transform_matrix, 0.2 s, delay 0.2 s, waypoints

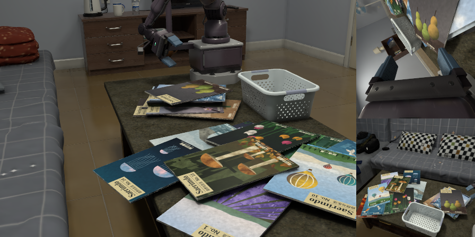R 171 -250 174, 75 45 -48, -47 -13 -87, 94. Camera 1714 -707 503, -90 27 -35, 30 95 -3
matrix: 0.456 -0.475 0.753 0.171 -0.883 -0.131 0.452 -0.250 -0.116 -0.870 -0.479 0.174; gripper: 0.094

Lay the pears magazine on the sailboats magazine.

matrix: 0.460 -0.464 0.757 0.170 -0.881 -0.130 0.455 -0.250 -0.113 -0.876 -0.468 0.179
